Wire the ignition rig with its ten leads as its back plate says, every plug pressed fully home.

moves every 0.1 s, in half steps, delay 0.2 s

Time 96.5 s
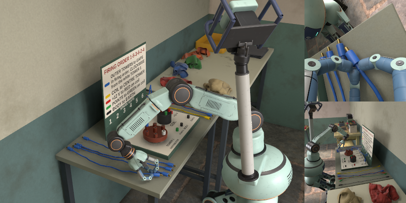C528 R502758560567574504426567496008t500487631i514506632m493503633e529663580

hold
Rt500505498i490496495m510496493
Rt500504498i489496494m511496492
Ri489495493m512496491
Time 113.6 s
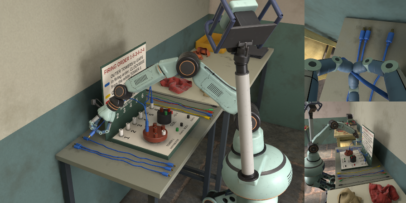C528 R430732615439579488554552566005t500488631i504501633m486505632e543642611

R583430544549494487500
R580436558549496478500
R577444572550496471500
R569458589549496464500
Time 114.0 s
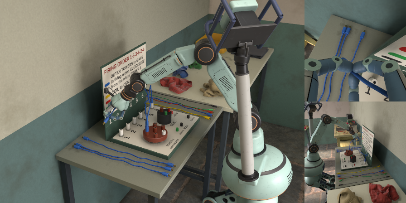C528 R447716623441579514551523583005t500488631i504501633m486505632e561626607

R557472602546496455500
R541490604539498451500
R533508599536500449500
R525532583529500453500
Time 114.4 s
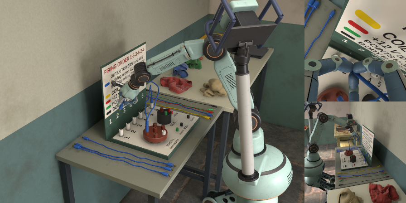C528 R463707642460582540548481586005t500488631i504501633m486505632e568622607

R521550565522502460500
R518560548514502474500
R515566537507500487500
R515566531504500496500
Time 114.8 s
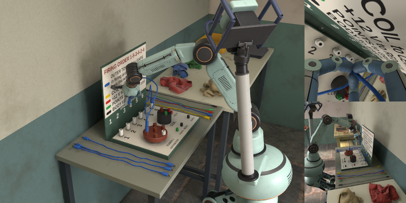C528 R470712660487581557536450579005t500488631i504501634m486505632e557629610

R510558527
R510550521
R507536515
R504518507
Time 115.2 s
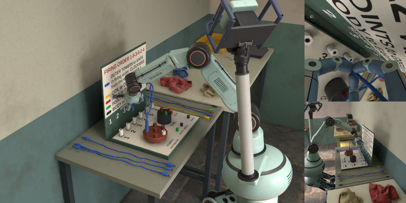C528 R473725667492579560533445577005t500488631i504501634m486505632e552634613

hold
hold
hold
R501514499499500501500
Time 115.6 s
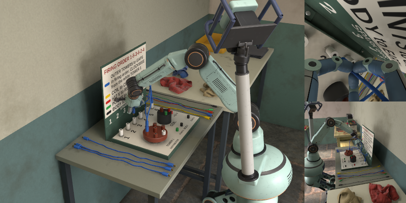C528 R474730670492579560533445577005t500488631i504501634m486505632e551635614

R506526497499500504500
R504522499
R503512500
R503506503
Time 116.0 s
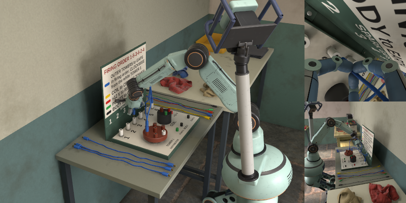C528 R474733669491580560534446577005t500488631i504501634m486505632e551636615

R503506503
R503506503
R501506501
hold
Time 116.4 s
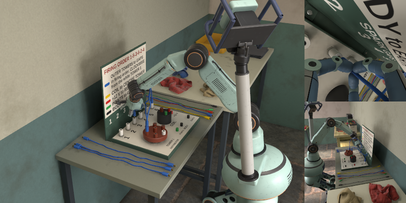C528 R475735670490580560534446577005t500488631i504501634m486505632e550636615

R500504500
R500506500
R499506499
hold
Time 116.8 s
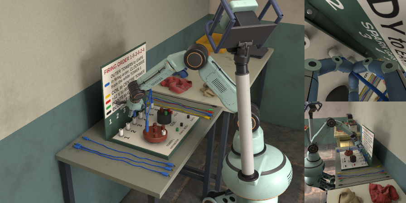C528 R475736670490580560534446577005t500488631i504501634m486505632e550636615

hold
hold
hold
R500508500
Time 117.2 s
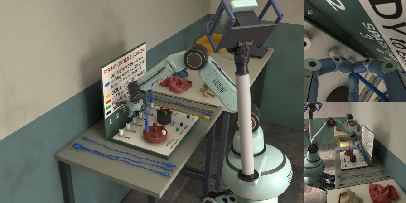C528 R475736670490580560534446577005t500488631i504501633m486505632e550636615

R500514500
R500518500
R501516501
R501518501i493496495m506499498
R500522500t500502500i492496495
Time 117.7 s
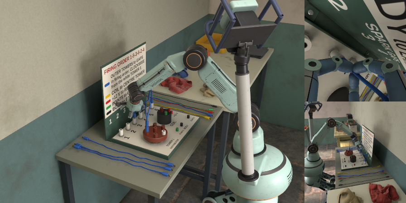C528 R475738669490579560534446577005t500488631i504502633m486506631e549637615

R500524500t500502499i491495494m507497497
R501526501t500502499m508497497
R501522504t500503499i490494493m508496497
Ri489493492m509495496
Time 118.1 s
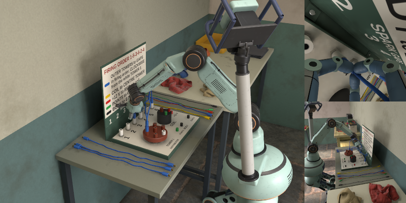C528 R474739669490579560534446577005t500489630i504503633m486507631e549638615

Rt500503499m510495496
Ri488493491m510494495
Rt500504499i487492491m511494495
Rt500505498i487492490m512493494
R501512504i486492490
R501500504t500505497i485491488m513492493
R501494504
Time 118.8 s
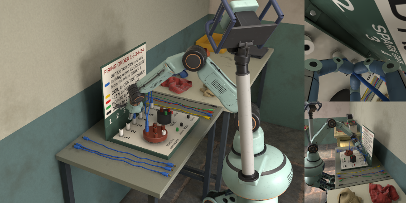C528 R474740669490579560534446577005t500490630i504503632m486508631e548638615

R501496504t500507496i485491487m515493491
Rt500508495i484492486m516493490
Ri485492486
R501500501t500509494i483491484m517493489
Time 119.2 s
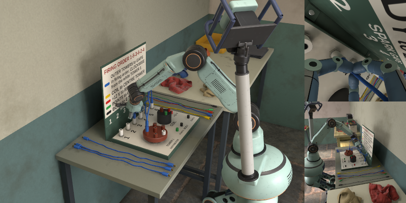C528 R474739669490580560534446577004t500489631i503501633m486505631e549638615

hold
Rt500510494
R501498501m518493489
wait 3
R501498501t500507496i490495489m514495492
Rt500500499i502503496m506500497
Rt500495501i511508499m500503500
Rt500494501i512509499m499504501
Rt500494502i512509500m498504501
Rt500497501i506504501m499502501
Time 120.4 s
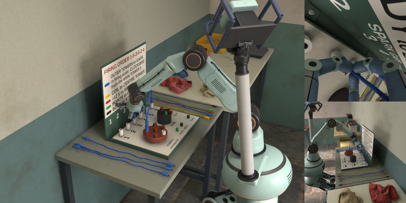C528 R475738669490580560534446577006t500488631i505501633m486505632e549637615

Ri501501500
Rt500501500i499499500
Rt500501500
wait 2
R496490485t500497500i502501501m498501500
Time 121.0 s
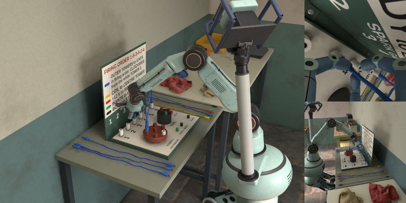C528 R475738670490580560534446577019t500483633i515509632m485509633e549637615

R488480466
R478466442t500498500i502501500
R472458425
R470450407498496493500
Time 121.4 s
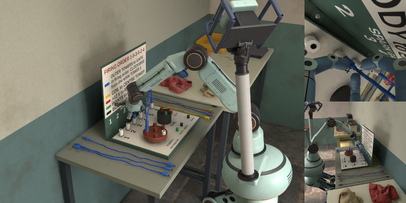C528 R473736666490580560534446577022t500481633i516510633m484510633e550636614

R473446399494490483500
R490450398488480469500
R508458405482470458500
R524466412478464454500
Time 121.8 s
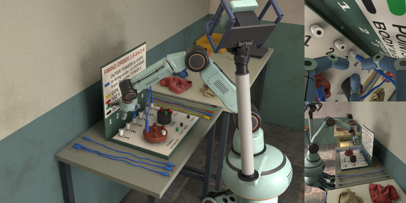C528 R467724644494582557525446580024t500480633i517510632m483510633e549635606

R534474413475464454500
R544482417474464455500
R551490419472462457500
R557500421471462458500
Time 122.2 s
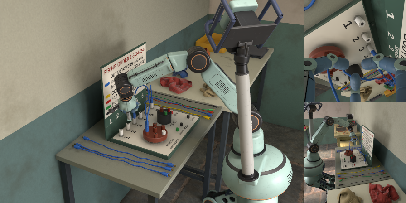C528 R473718624509589544486458590024t500480633i517510632m483510633e550634601

R558506423468462458500
R558514423465462461500
R555520423464462462500
R553526423463462464500
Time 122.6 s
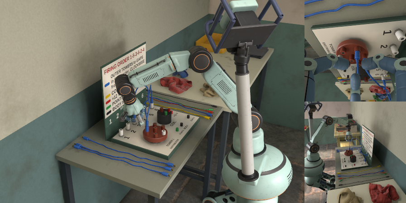C528 R486718607526592529452487587024t500480633i517510632m483510633e551633598

R550534423460462467500
R548540424457464470500
R547546426456464471500
R544554431454464472500
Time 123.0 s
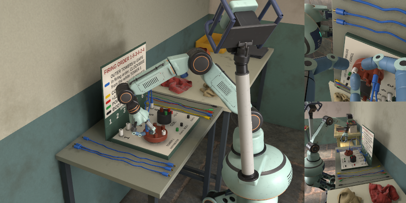C528 R497723589543589514430523568024t500480633i517510632m483510633e550634595

R541564437454466475500
R539570440454470478500
R537574444456472479500
R529576456467480485500
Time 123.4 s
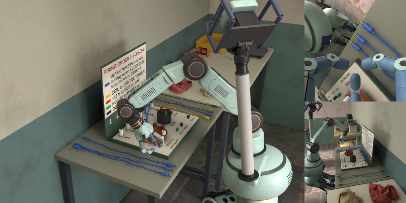C528 R507735574558581499424555535024t500480633i517510632m483510633e545639592

R519576471482490493500
R511564486491496497500
R504544496
R500524500
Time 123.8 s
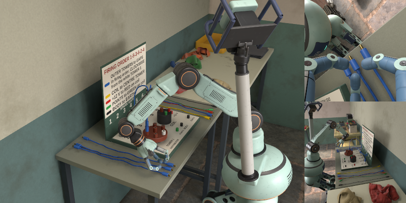C528 R513751565566574491427567512024t500480633i517510632m483510633e537648589

hold
R500500500
hold
R500502500
R500514500500502500500
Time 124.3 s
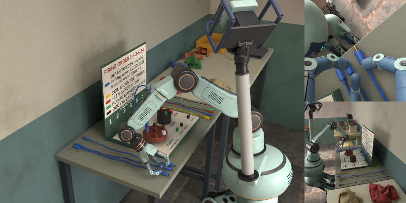C528 R513756565566574490427567512024t500480633i517510632m483510633e535652588

R501528501500504500500
R501532501
R500528500
R500518500
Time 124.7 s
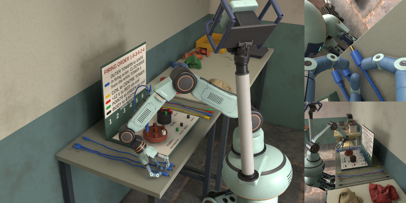C528 R513759565566574489427567513024t500480633i517510632m483510633e534653588

hold
hold
Rt500506500i496501502m505501501
hold
R504506499i496500501m505501501
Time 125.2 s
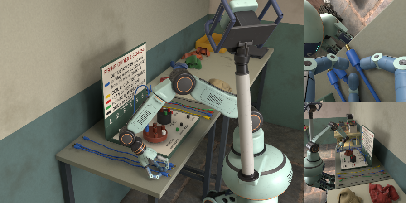C528 R513761565566575490426566513022t500480633i517507631m483506632e533655588

Rt500500499i499502500m505499500
Rm505498500
Rm505498500
Rm505498500
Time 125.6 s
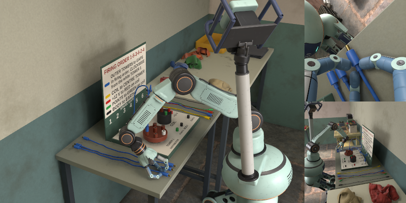C528 R513761565565575489426566513016t500484633i516507633m487507633e533654588

Rt500502499i496501499m503499498
Rt500503498i495500498m504499496
R503506500501500499500t500504498i494500498
R503508500t500503499i495500499m503499498
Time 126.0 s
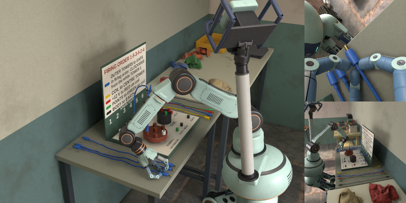C528 R513762565565575489426566513012t500484632i516506632m492504633e533655588

hold
Rm502499499
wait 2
R503500500
R503488500
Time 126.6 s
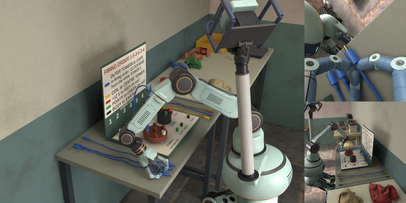C528 R513762565565575488426567513010t500484631i515505631m493503631e532655588

R503476500i496499498m503499498
R501468501t500502499i496499497m504499497
R500480500t500503499i494498497m506498496
R500492500i493497497m507498496
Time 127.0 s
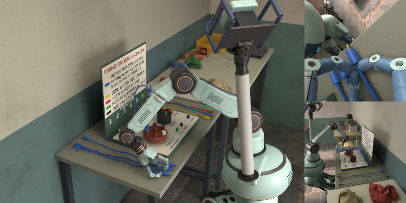C528 R513759565566574489427567513008t500487631i513507632m492503632e534653588

Rt500503499i493497496m508498495
Rt500503499i492496495m508498495
R500498500i491496494m509498494
R500482500t500503499m510497494
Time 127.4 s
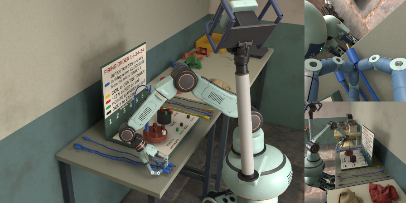C528 R513757565566574489427567513006t500489630i513506632m492502632e535651588

R497462497t500503498i490496493m510497493
R491444483i489495493m511497492
R483436466501502504500t500505497i487494492m513496491
R471436441504506515500t500506497
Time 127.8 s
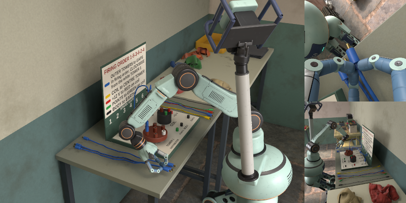C528 R513754565566574489427567513005t500490630i513506632m492501632e536649589

R462442421506510528500i486494491m514495490
R453444407511514541500t500507496i485493490m516495489
R452444412515518548500t500508495i484493489m517494488
R468448469518520548500i484493488m518494487
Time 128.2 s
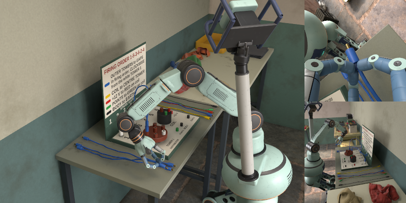C528 R507740553557582489420558518004t500491630i512505632m492501632e542643584

R491454538516520546500t500509494i483492487m518493486
R511464592518520545500m519493485
R522476616522520541500t500510493i482492486
R523482623526518539500
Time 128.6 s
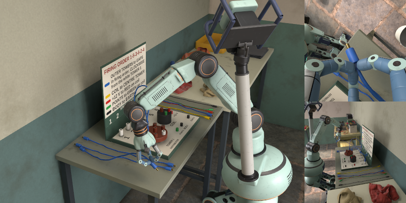C528 R499729547524597495410524535004t500491631i512505633m492501633e555630584

R522484624527518538500
R523482626529520536500
R525482627532520533500
R526482623534520531500
